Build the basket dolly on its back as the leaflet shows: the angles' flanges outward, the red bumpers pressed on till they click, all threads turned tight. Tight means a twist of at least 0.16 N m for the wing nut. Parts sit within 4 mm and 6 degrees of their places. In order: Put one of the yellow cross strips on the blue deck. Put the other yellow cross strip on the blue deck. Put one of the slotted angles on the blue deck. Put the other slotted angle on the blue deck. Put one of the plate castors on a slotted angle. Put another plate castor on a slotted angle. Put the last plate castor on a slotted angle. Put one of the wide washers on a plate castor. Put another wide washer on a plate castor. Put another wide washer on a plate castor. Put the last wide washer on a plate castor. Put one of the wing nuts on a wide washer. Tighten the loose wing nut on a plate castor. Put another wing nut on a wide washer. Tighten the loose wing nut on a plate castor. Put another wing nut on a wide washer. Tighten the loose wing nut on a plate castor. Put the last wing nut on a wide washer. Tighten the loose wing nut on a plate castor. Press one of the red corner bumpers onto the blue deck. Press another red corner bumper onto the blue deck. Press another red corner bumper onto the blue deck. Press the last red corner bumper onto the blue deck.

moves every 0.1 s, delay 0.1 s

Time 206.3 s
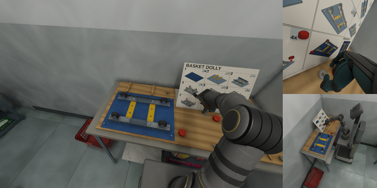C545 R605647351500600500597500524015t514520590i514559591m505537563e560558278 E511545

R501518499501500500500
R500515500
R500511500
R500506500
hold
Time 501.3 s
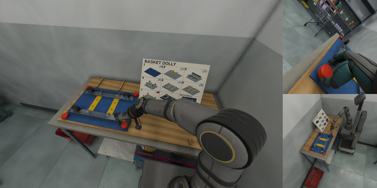C545 R474641327498600502402497520030t511517604i520559605m506560605e540552271 E511545

R499504498
R499506498t506528491i498485496
R500507499
R501507500
R501507500
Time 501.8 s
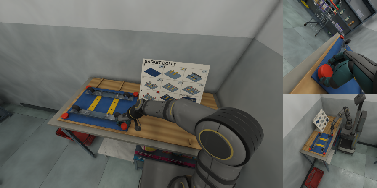C545 R473644327498600502402497520030t513517604i521560605m506559605e540553273 E511545

R501505500
R501506500t504531489i497482495m499486495
Rt504535487i497480494m499484494
Rt505538484i496478493m499482493
hold
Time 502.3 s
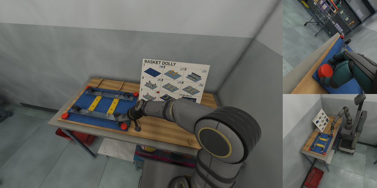C545 R473645327498600502402497520029t513517604i521560605m505559605e540553274 E511545

hold
R501502500
R501498501
R501495501
R501492501
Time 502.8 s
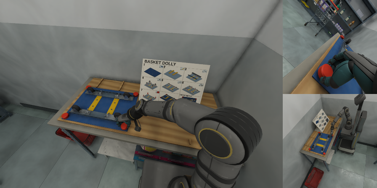C545 R473644327498600502402498520030t514517604i519560606m504559605e540553273 E511545

R501493500t502531489i499481494m501485494
Rt501527491i499483495m501488495
hold
hold
R501502501500500501500
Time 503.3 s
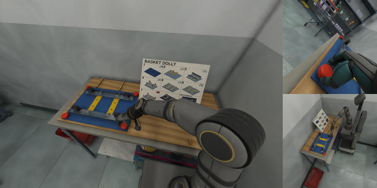C545 R473642327498600502402498520030t513517604i520560605m505560605e540552272 E511545

R501506502
R501508502
R501508501500500501500
R501505500
R502505500t504531489i497482494m499486494
